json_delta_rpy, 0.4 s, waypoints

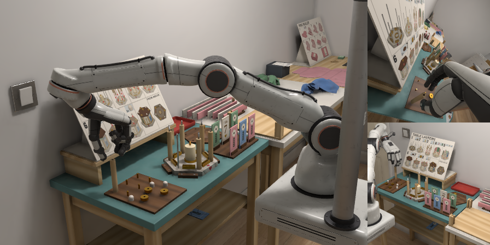R 627 316 151, 0 0 -100, -17 -98 0, 38, tips 21 37 176, 33 96 178, 9 96 178, -14 57 94, -30 56 85. Base. Camera -337 1160 720, 58 -73 -35, -79 -61 -3

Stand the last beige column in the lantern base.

{"arm": {"position": {"x": 0.5, "y": 0.6, "z": -21.1}, "rotation": {"roll": 0.2, "pitch": -0.2, "yaw": 1.2}, "grip": 0.22, "thumb": {"thumb_x": 0.0, "thumb_y": 4.0, "thumb_z": 0.0}, "index": {"index_x": 0.0, "index_y": -3.9, "index_z": 0.0}, "middle": {"middle_x": 0.0, "middle_y": -5.0, "middle_z": 0.0}, "ring": {"ring_x": 0.0, "ring_y": 0.1, "ring_z": 0.0}, "little": {"little_x": 0.3, "little_y": 0.0, "little_z": 0.0}}}
